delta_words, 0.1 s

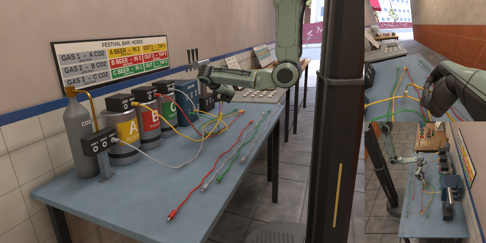R 177 335 1332, -14 82 56, 97 0 25, 0, tips 22 49 127, 25 62 130, 8 54 76, -14 52 67. Base. Camera 1309, -3 31 95, 100 9 0

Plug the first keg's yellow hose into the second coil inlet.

R right 3 near 2 tipaway 0 open 1t504520488i504481486m500500500r500500500 B500500500
